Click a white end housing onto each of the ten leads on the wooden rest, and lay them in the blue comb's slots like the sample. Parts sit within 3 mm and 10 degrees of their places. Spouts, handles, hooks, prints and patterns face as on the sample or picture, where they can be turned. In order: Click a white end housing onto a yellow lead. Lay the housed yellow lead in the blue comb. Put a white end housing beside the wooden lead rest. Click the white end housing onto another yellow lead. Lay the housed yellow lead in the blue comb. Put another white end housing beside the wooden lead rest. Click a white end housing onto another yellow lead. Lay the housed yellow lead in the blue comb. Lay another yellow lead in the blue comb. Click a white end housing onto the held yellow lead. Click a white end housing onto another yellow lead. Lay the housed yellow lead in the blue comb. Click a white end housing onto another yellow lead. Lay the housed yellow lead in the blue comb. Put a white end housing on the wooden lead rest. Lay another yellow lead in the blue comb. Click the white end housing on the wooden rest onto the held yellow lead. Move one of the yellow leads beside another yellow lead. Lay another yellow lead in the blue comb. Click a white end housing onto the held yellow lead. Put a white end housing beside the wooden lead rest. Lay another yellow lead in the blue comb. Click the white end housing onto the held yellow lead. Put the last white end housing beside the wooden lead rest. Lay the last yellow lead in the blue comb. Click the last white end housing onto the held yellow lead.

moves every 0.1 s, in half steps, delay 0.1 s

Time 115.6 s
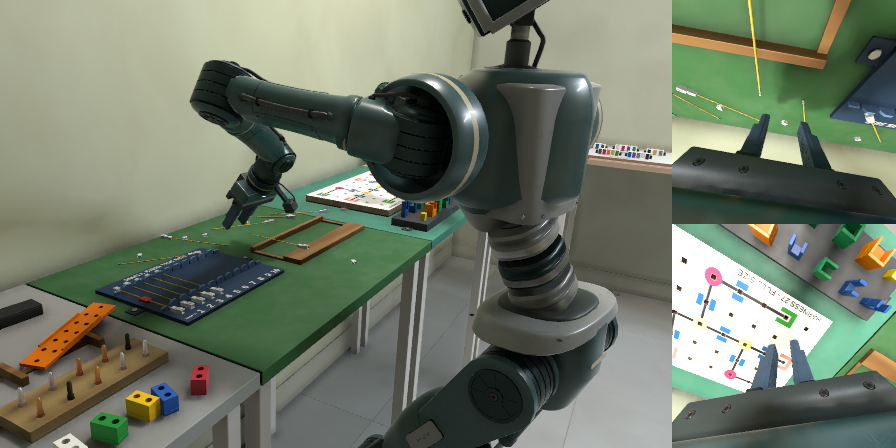C517 R539583646500600500523500403019e601540605 L446596561454578542432500426040e457518473

R500500500500500500500 L522500550513584509500e487516465
L519500546513578507500e490514473
L513500537512564503500e497506492
L510500527510542501500
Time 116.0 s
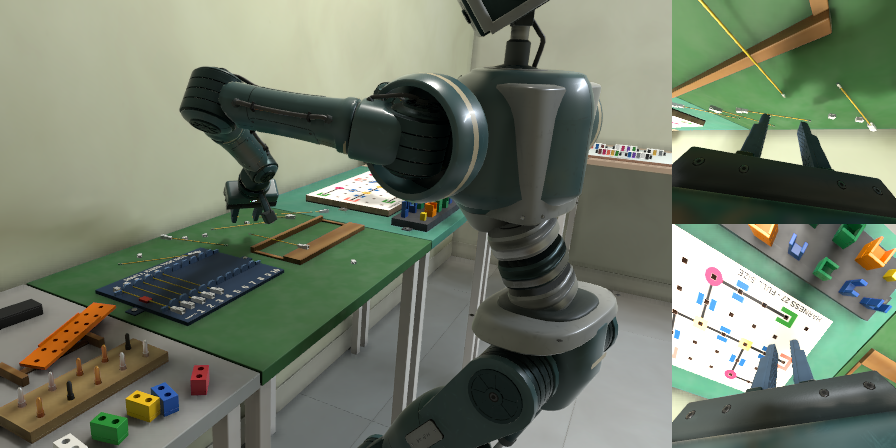C517 R539583646500600500523500403019e601540605 L449596570481572567404500473040e455520469

L505498514506522500500e500504502
L502498506502510500500e500500500
hold
hold
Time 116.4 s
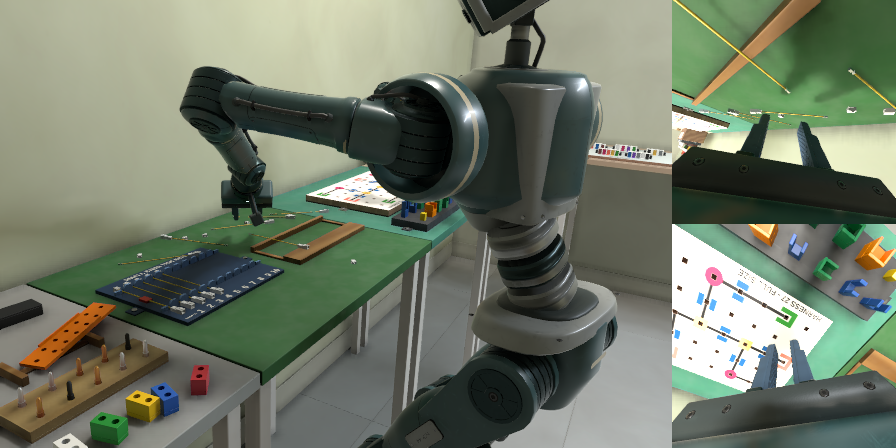C517 R539583646500600500523500403019e601540605 L450596572488570571401500484040e455520469

hold
B502502503
B507508513
B514517526
B520525538
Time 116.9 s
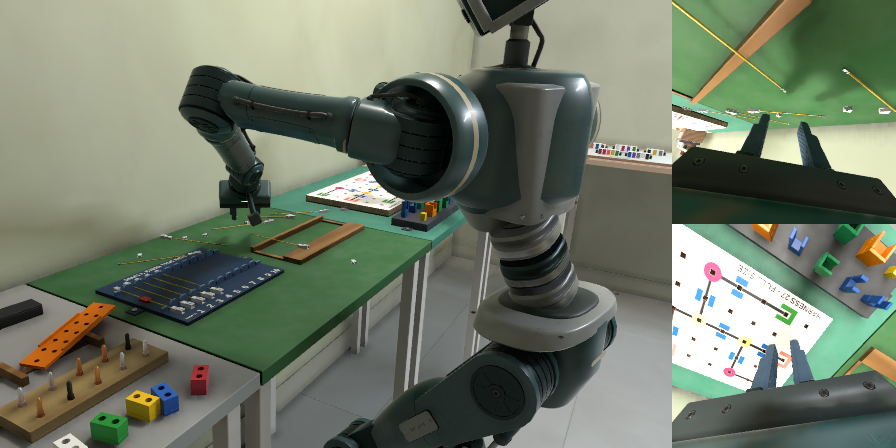C517 R529583645500600500526500403019e592540606 L443595568485570570402500480040e451520464

B525530547
B526532550
R500500500 B526532550
B523529545
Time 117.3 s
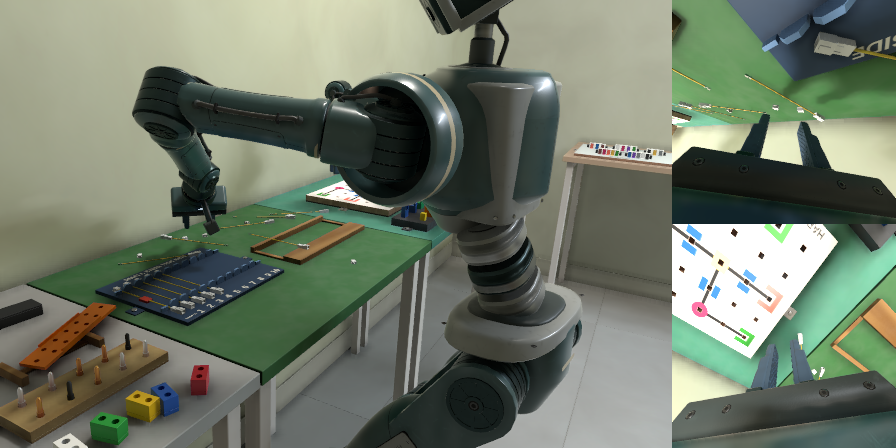C517 R489584633500600500540500408019e557540604 L415596545476570567406500466040e438520444

L502498500 B519524537
B513516525
B506507512
hold
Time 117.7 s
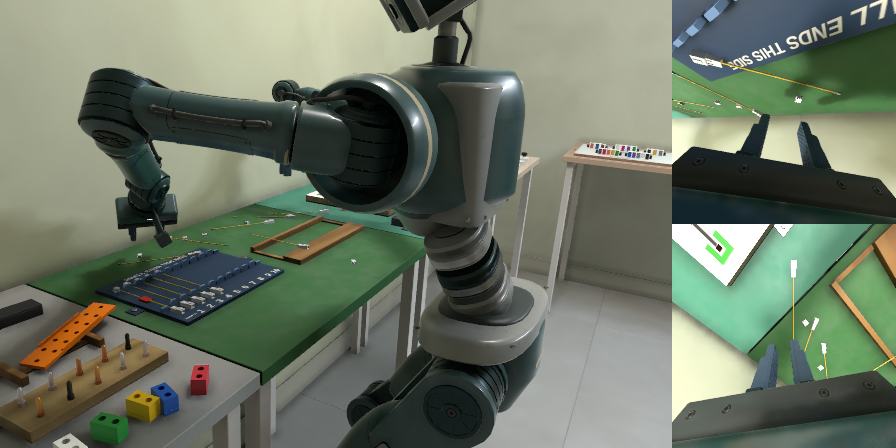C517 R467583624501600500547500412019e537540601 L400596530471570565409500459040e432520432

hold
hold
hold
hold
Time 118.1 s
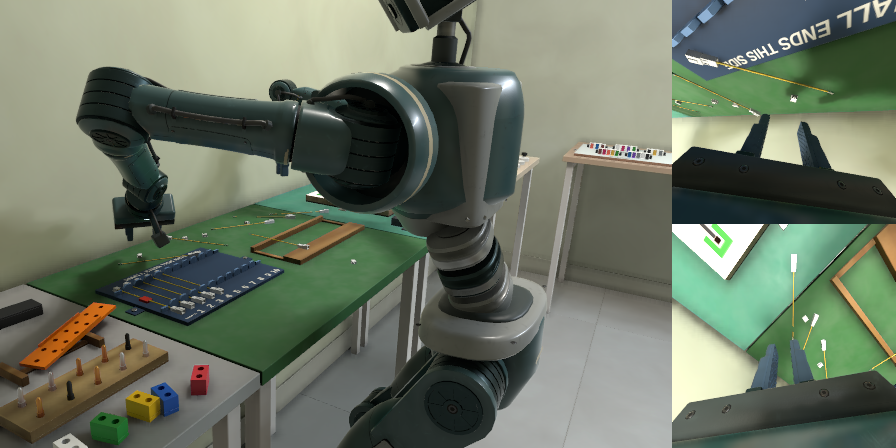C517 R468583625500600500547500412019e538540601 L401596531470570565409500459040e432520432

hold
R496504494500500500521
R491508485
R479520464
R466532443
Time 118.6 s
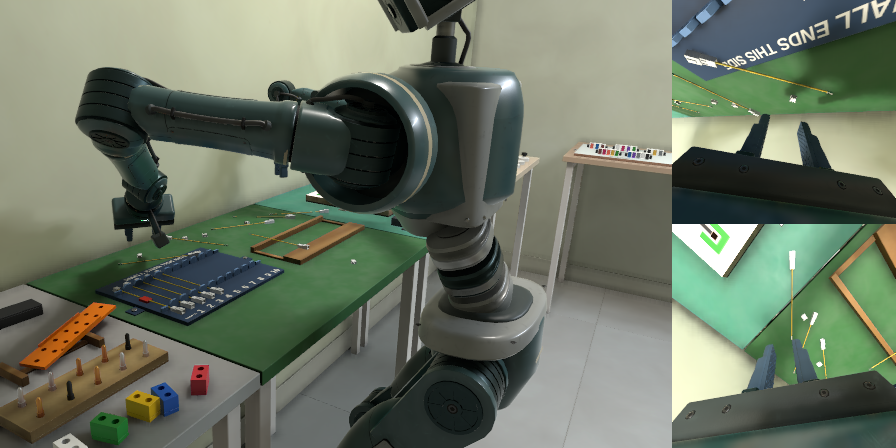C517 R467584623500600500547500412033e537542600 L401596531470570565409500459040e432520432

R456544422
R448548414
R449550412
R448548414
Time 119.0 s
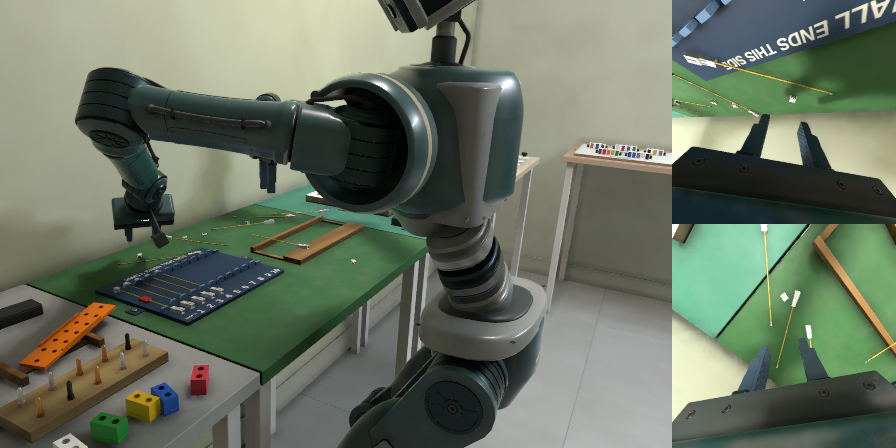C517 R455595604500600500547500412040e530547595 L401596531470570565409500459040e432520432

R457540429
R470530448
R484516471
R493506487
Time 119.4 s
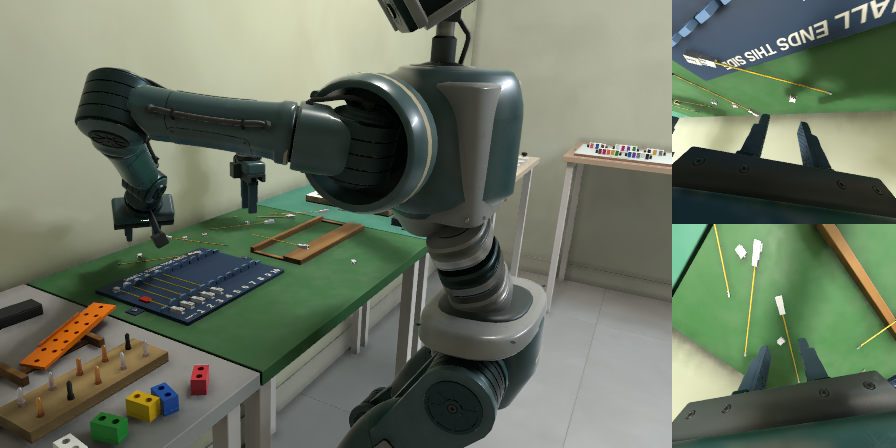C517 R449602592500600500547500412040e524551590 L401596531470570565409500459040e432520432

hold
hold
R500500500
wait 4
R502500502 L502500500
hold
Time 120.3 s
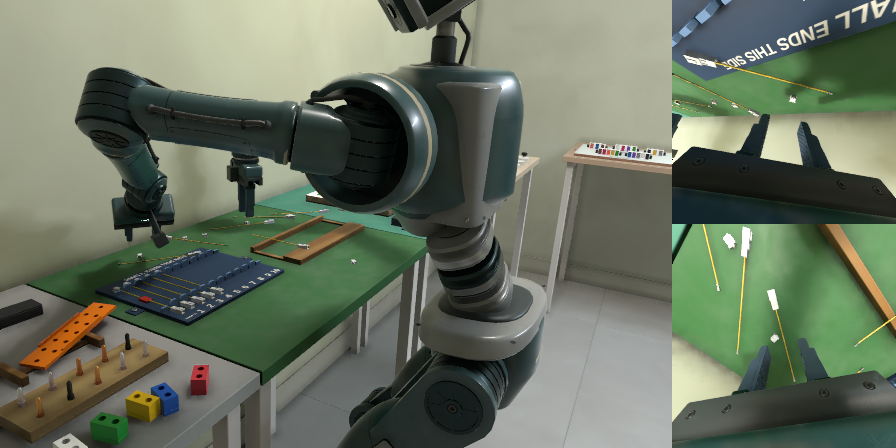C517 R448602592500600500547500412040e524551590 L401596531470570565409500459040e432520432

hold
hold
R494500498 L496504502500500500478
R487502493500500500472 L492510503
R469508484 L490522505500498500500
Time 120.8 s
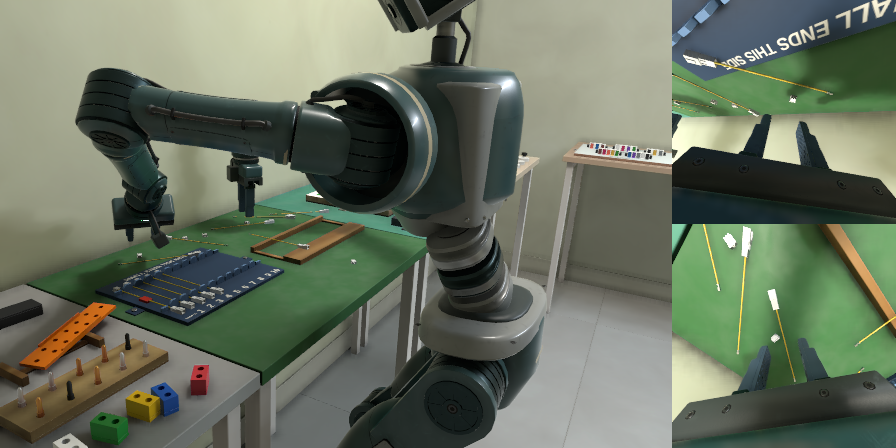C517 R447602591500600500547500412035e522551590 L400597531470570565409500459027e432520433

R454518474500500498500 L488534505
R448528472 L492542503
R454534476 L496540502
R469530484 L500528502
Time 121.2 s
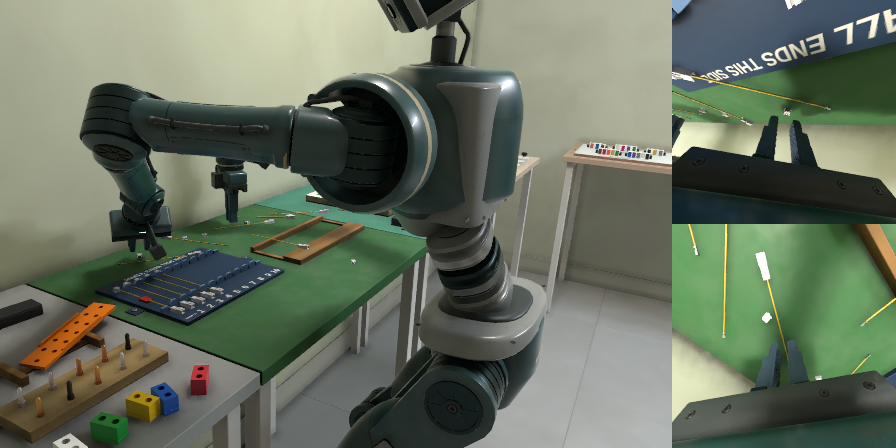C517 R438607586501600500547499412012e512550581 L399605532470570565409500458018e432526435

R487522493 L500512500500500500482
R496512500 L500504500
hold
hold
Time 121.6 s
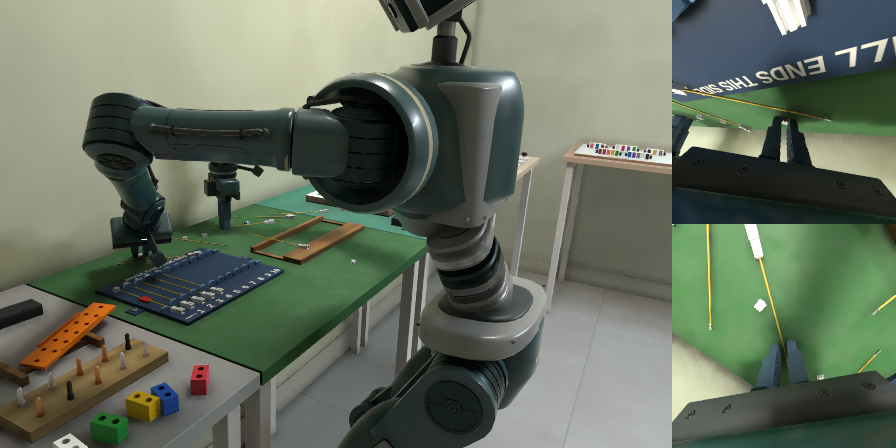C517 R436610585501600500547500412011e510551578 L399606532470570565409500458009e432528435

R500506500500500500489
L500504500500500500500
hold
hold
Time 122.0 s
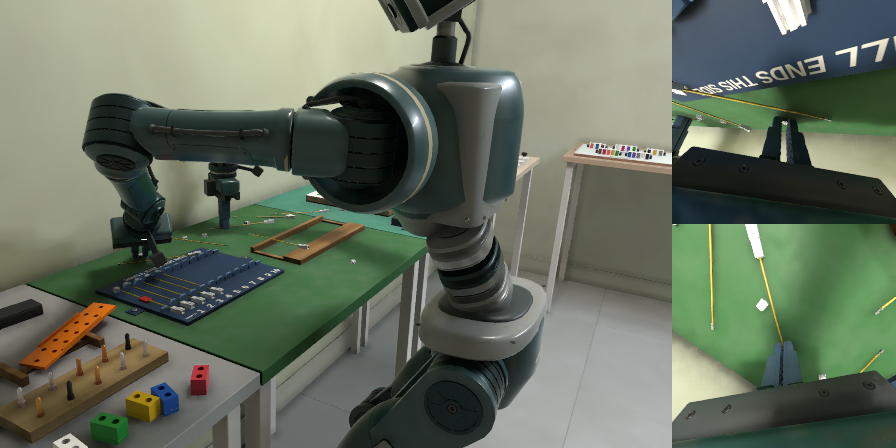C517 R436610586500600501547501412002e510551578 L399606532470569565409500458009e432528435

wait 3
R500504496
R500498496
R502480496
R502456500
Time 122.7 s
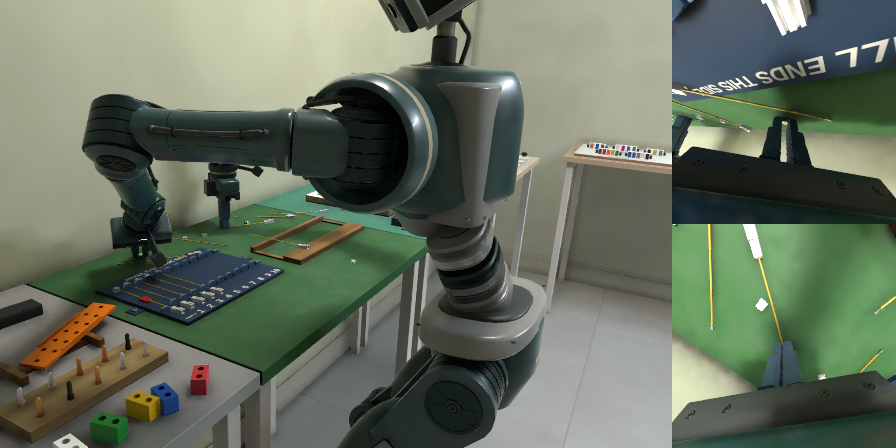C517 R436609585501600501547500412001e510550579 L399606532470569565409500458009e432528435

R500438500500498500500
R500436496500492500500
R505454490500474500500
R511480483500456500500
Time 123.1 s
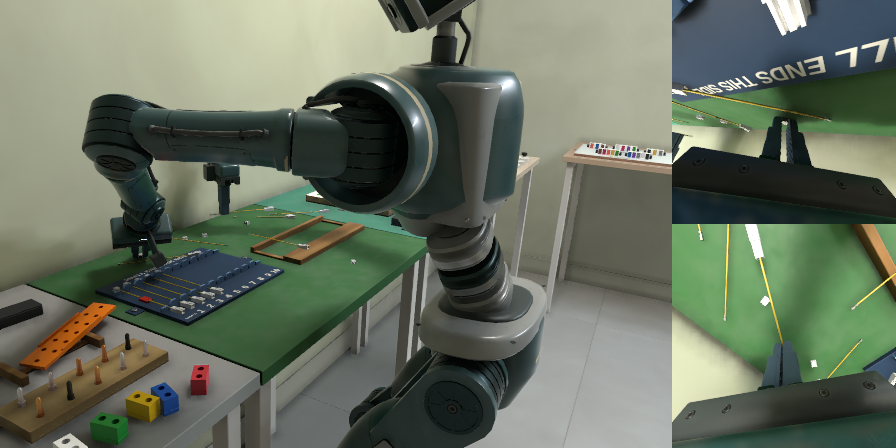C517 R436597585500600501551500414001e511546581 L399606532470569565409500458009e432528435

R514494473500436500500
R519500465500418500500
R519502463500412500500
R519502463500410500500
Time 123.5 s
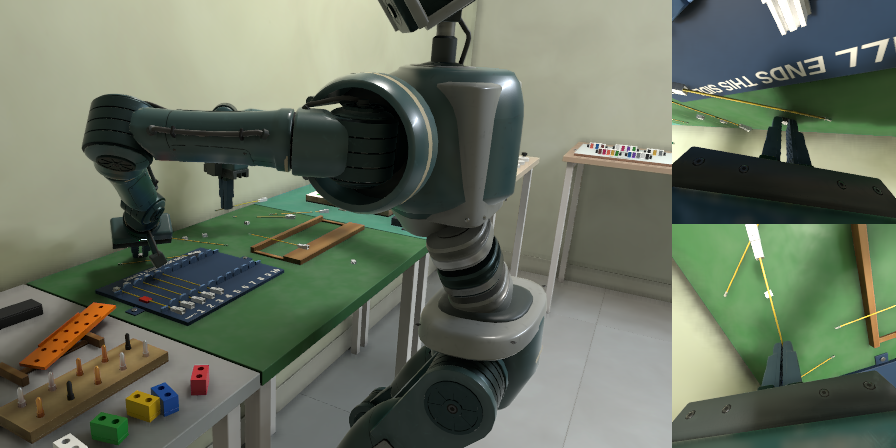C517 R440596578500600501590500457001e514546584 L399606532470569565409500458009e432528435

R519502461500410500500
R519502461500410500500
R519502463500410500500
R519502461500410500500
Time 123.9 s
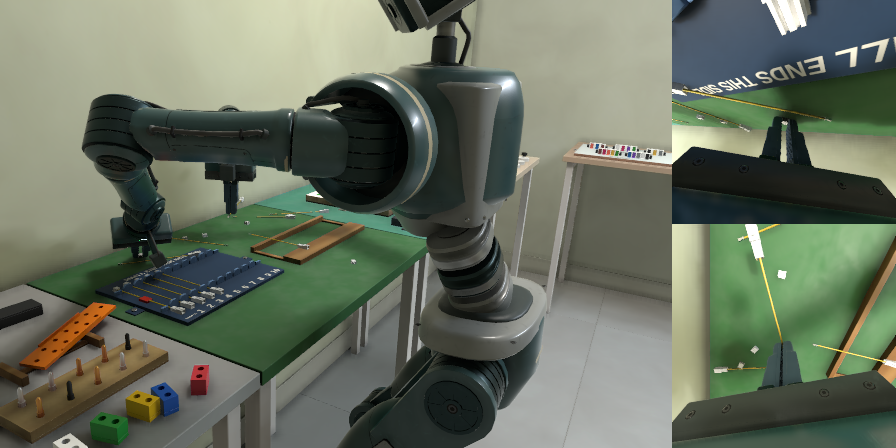C517 R444596569500600501598500521001e517547587 L399606532470569565409500458009e432528435

R519502461500410500500
R519500463500410500500
R519500461498408500500
R519502461498408500500
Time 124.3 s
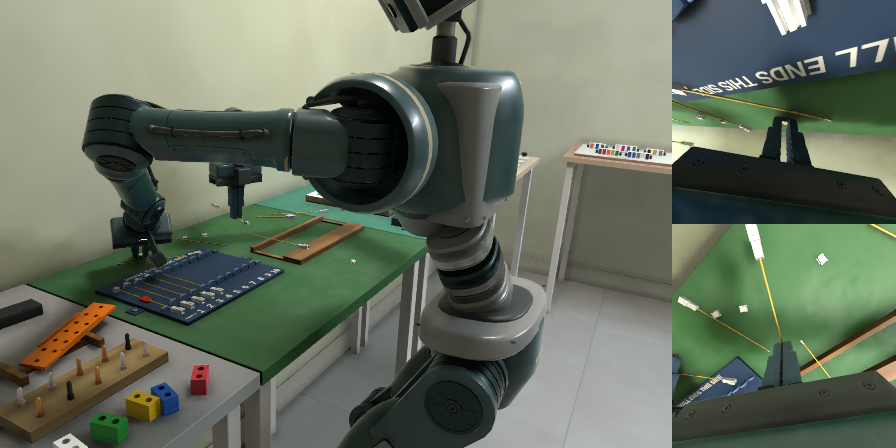C517 R447596562499600501571500571001e518546588 L399606532470569565409500458009e432528435

R519502463500408500500
R519502463500410500500
R519500461500410500500
R519502461500408500500 L500502500
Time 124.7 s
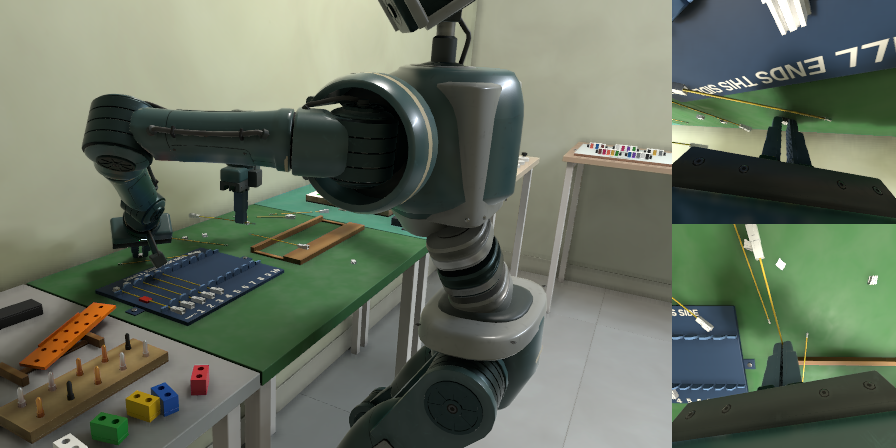C517 R452596553499600500504500600001e519546588 L399606532470569565409500458009e432528435

R519502461500408500500 L500492500
R519502463498410500500 L500480500
R519500461498410500500 L498458500
R519500461500410502500 L500446500500498500500e501468488
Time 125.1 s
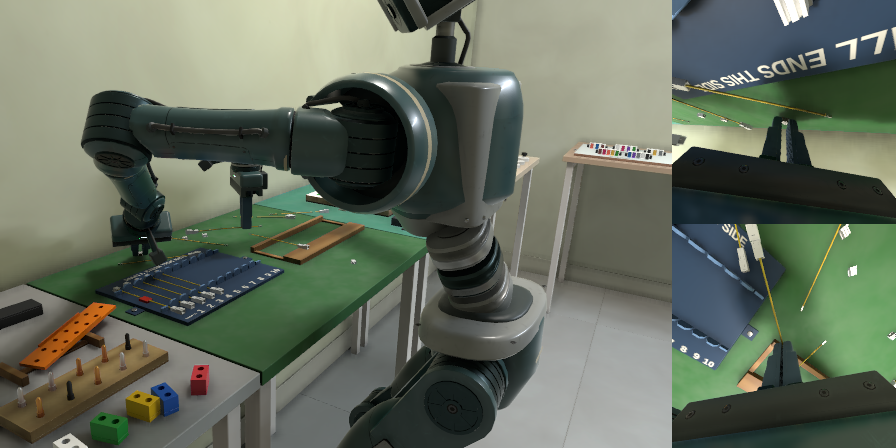C517 R455597546500600499448501585001e518545588 L399603532470570565409500458009e432524435

R519502461500410502500 L504450498496488498500e499486484
R519502461500410500500 L510466497490474495500e500494494
R519500461500410500500 L517484493485454491500e502492522
R521502463500408500500 L525496490479434484500
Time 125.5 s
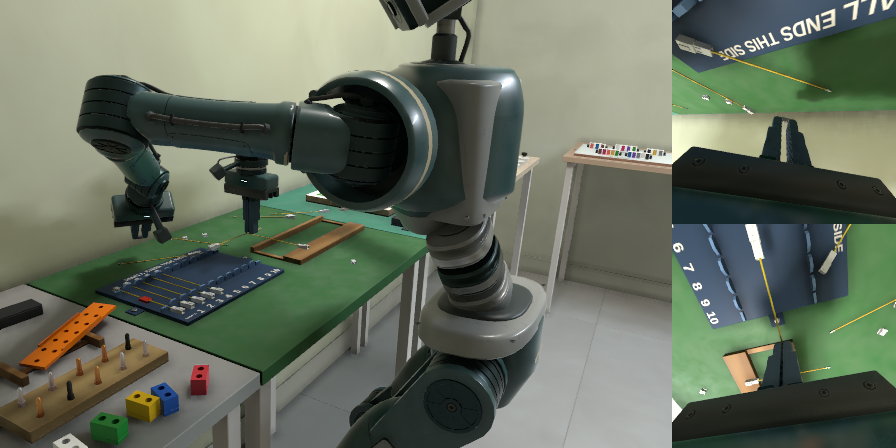C517 R459597538500600499406500535001e516544587 L400594531463573557416500446009e432521434

R519498463500410500500 L527498486479424480500
R519502461500410500500 L529498484480420476500
R519502461500410500500 L529500482484418473500
R519500463500410502500 L531500482488416471500
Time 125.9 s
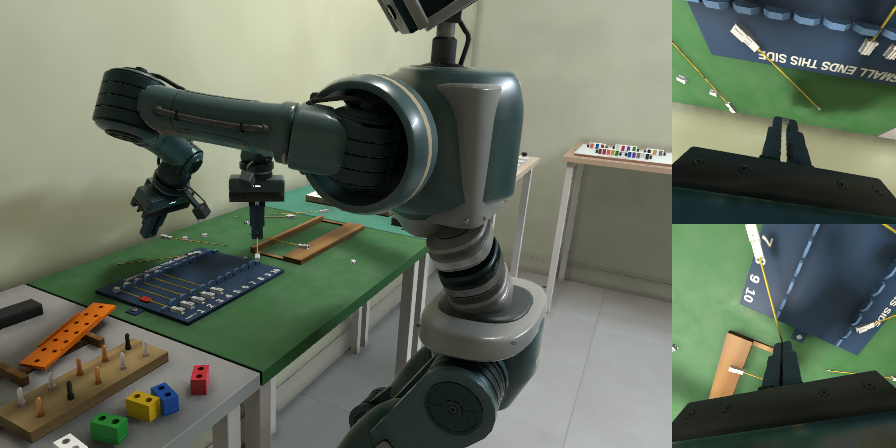C517 R464597530500600500404500470001e514543585 L406594528455586523456501410009e434520448

R519500463500410502500 L531502482492416469500e514504553
R519502461500408500500 L531500484496416468500
R519502461500408500500 L531500484502418468500
R519502463500412500500 L531502482508418469500
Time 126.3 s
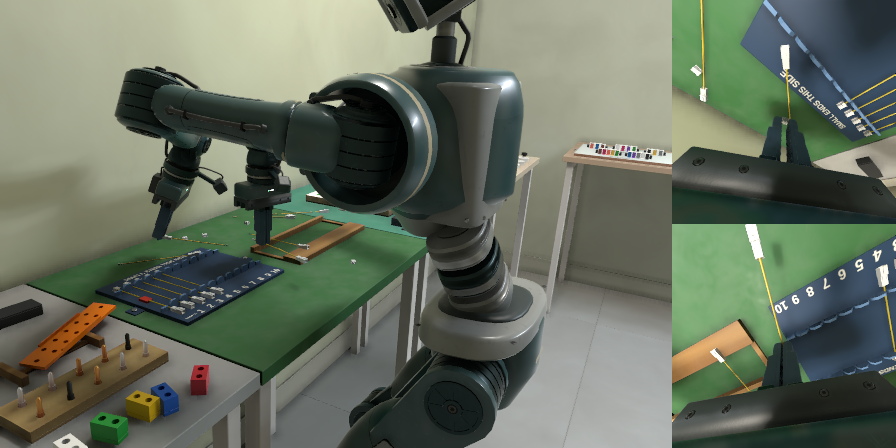C517 R468597521500600500450500413001e511542583 L414594524474596494523500403009e436522456

R515500465500420500500 L531502482514416471500e493512481
R508500471500432500500 L533502483516416473500e490508471
R494500479500454500500 L533500485515418483500e490502467
R479500490500476500500 L533500485509418491500e492502471
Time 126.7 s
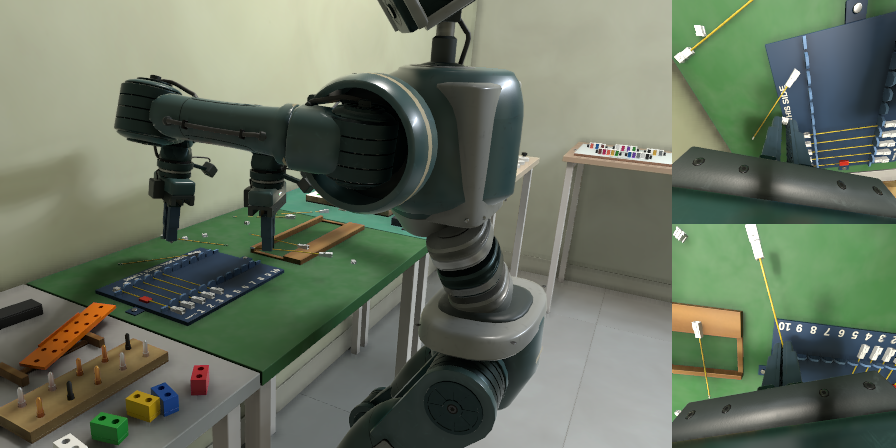C517 R470597515500600500494500400001e508541579 L421594521495600495570500428009e435523451

R478500496 L531500484498418500500e498492494
R484500499498498500500 L529498484488422505500
R494502502 L519500489488452505500
hold
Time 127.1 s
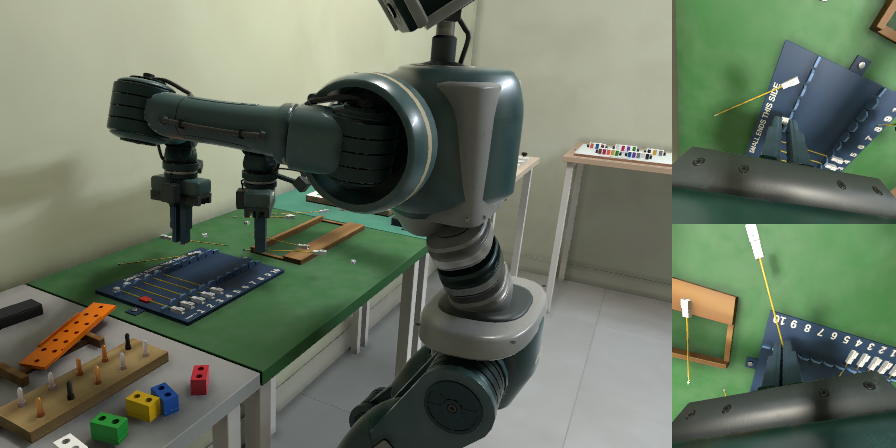C517 R466597514500600499501499400001e507540578 L427594518498600491597500476009e435522451

L500502500500496500500
hold
L500500500
L502500498498496500500
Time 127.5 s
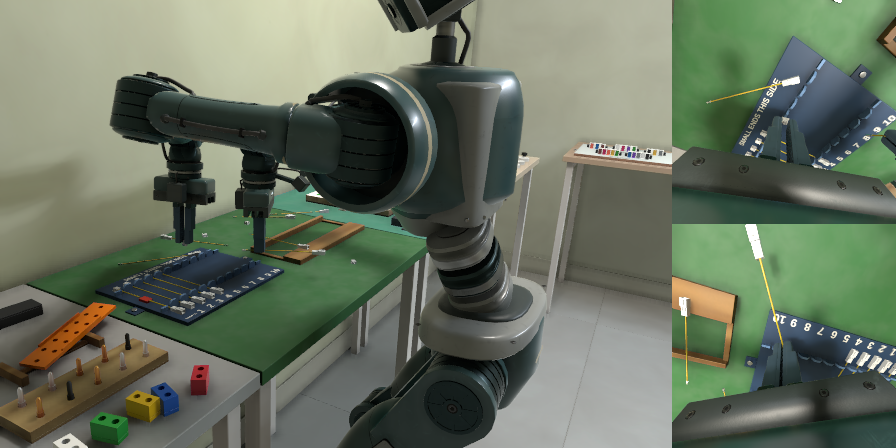C517 R466597514500600499500499400001e507540578 L427594518498599490598500480009e435522451

L513500493486468501500
L525500488474436502500
L531500484468420500500e515506541
L531500482468418496500e513510535
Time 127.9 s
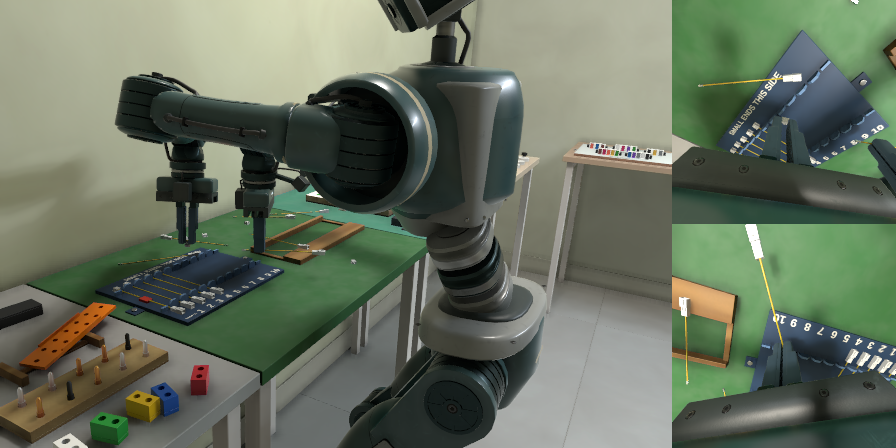C517 R466597514500600499500499400001e507541578 L431594516503597477599500510009e437523458

L531500484471418490500e510516527
Re500500500 L533500485471416484500e505522514
L533502483473416480500e500526498
L533502483478416478500
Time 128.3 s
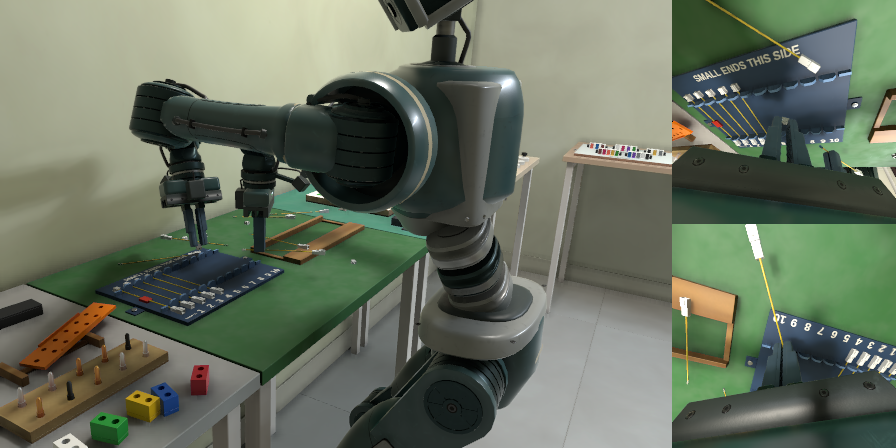C517 R466597515500600499500499400001e507541578 L439594512534588466571500571009e438527461

L533500485482418475500
L533500485486418471500
L533500486492426473500e477522428
L533500488494438475500e484514425
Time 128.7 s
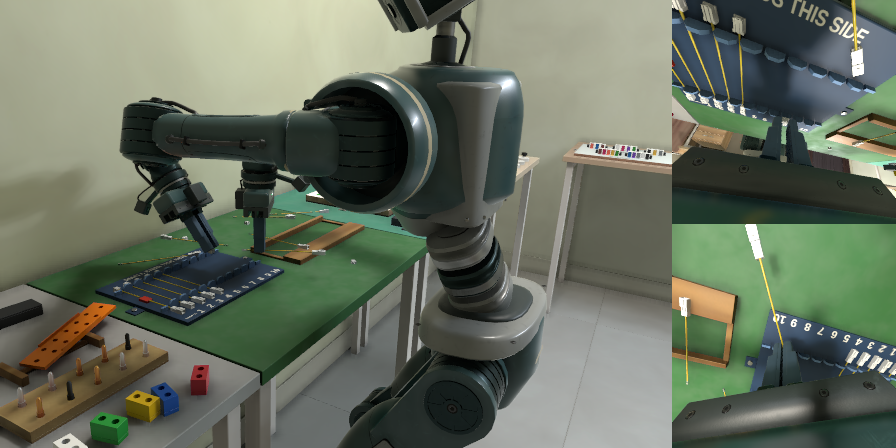C517 R466597514500600499500499400001e507541578 L445594510562577483526500597009e434533449

L535498493497460484500
L534498497501478492500
R500502500 L528502498
L516502499500498498500
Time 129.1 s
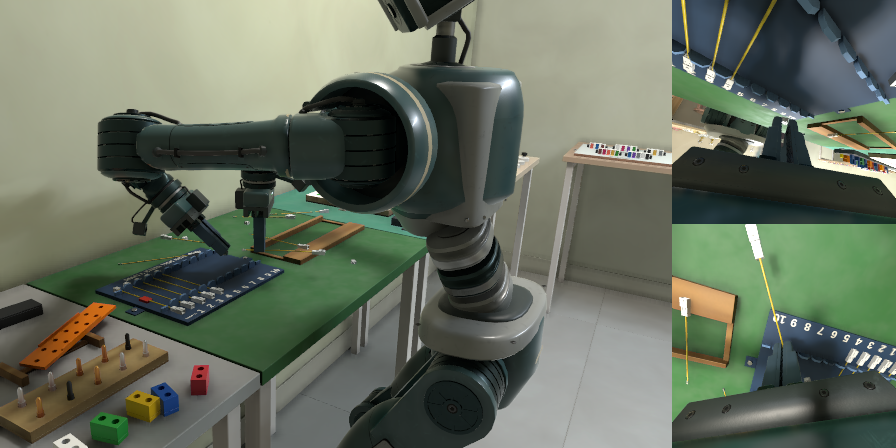C517 R466597514500600499500499400001e507541578 L452594508572570500500500600009e432534439

L506500498
hold
hold
L500500500
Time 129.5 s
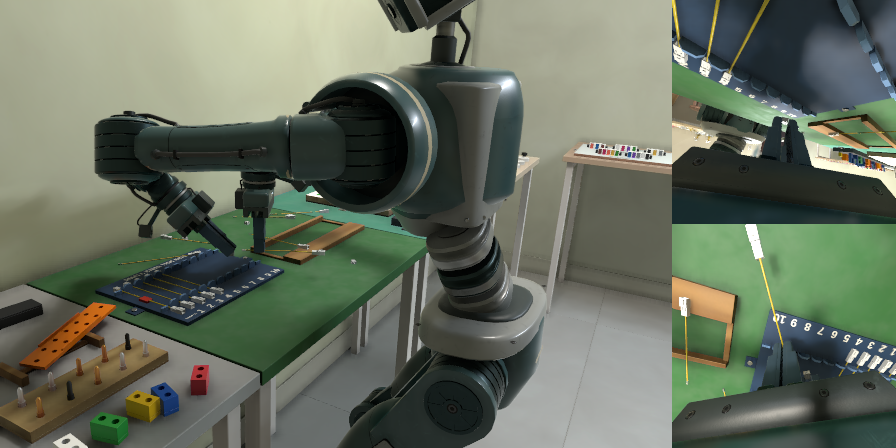C517 R466597514500600499500499400001e507541578 L453594508572569500500500600009e432534439

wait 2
R500500496
R499500490
R500500480
R498500472
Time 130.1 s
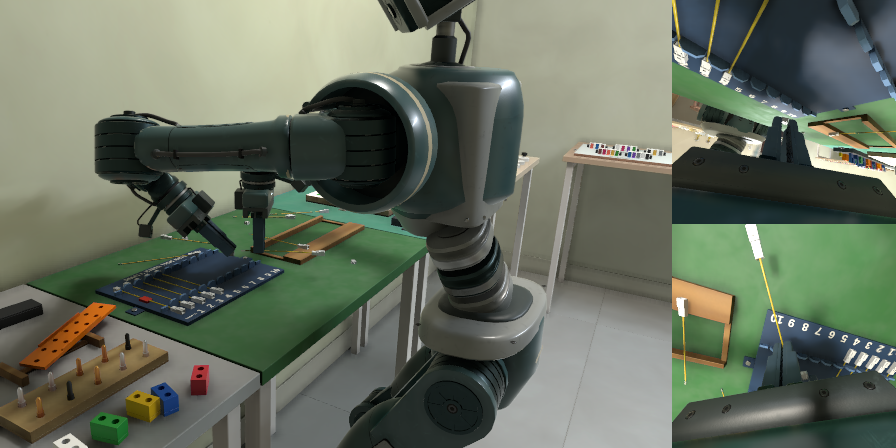C517 R466597512500600499500499400001e505541576 L453594508572569500500500600009e432534439

R494500475
R487500485
R485500493
R486500497
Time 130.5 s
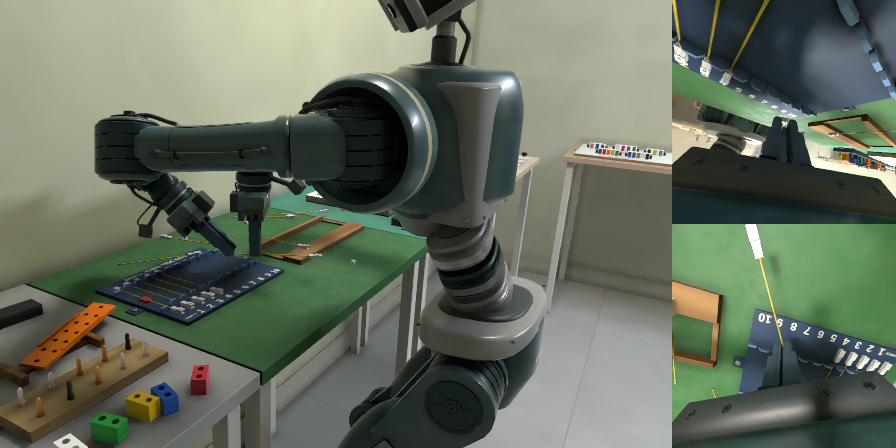C517 R463597508500600499500499400001e503541573 L453594508572569500500500600009e432534439

R490500499
R494500502
hold
L502500500
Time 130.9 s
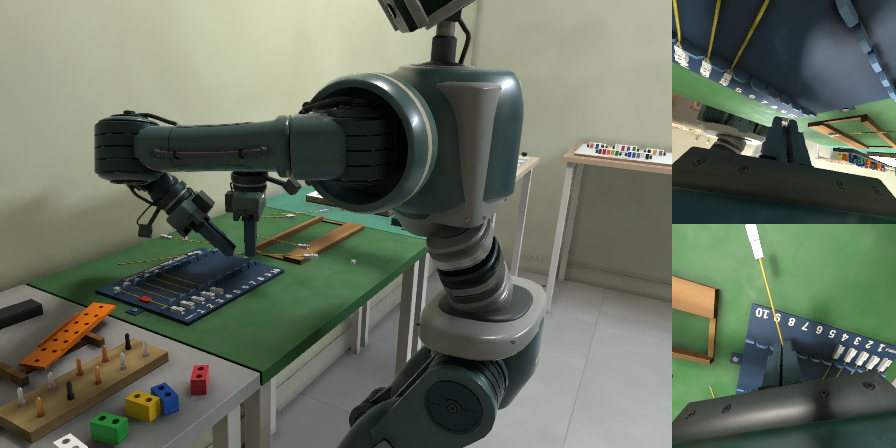C517 R462597509500600499500499400001e503541572 L453594508572569500500500600009e432534439

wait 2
R498500500
hold
R494500500 L502500500
R490498501502498502500 L504500500
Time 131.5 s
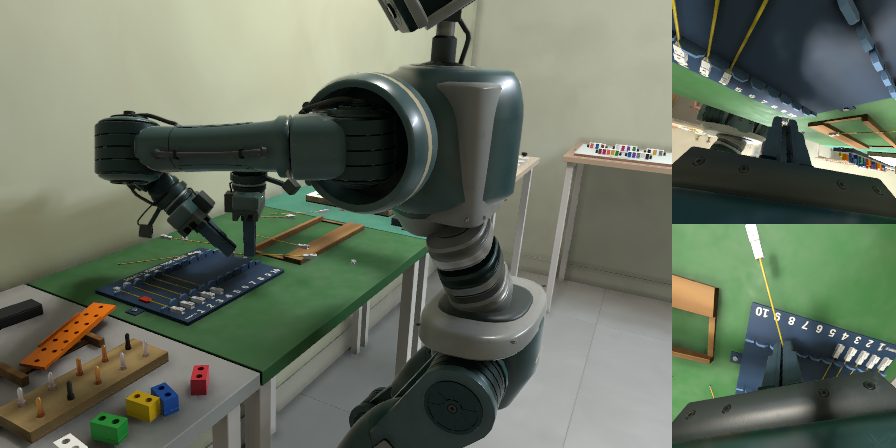C517 R462597509500600499500499400001e502541572 L453594508572569500500500600009e432534439

R488498501 L508500501500500498500
R486498501500500504500 L512500499500500496500
R486498501
L516500501
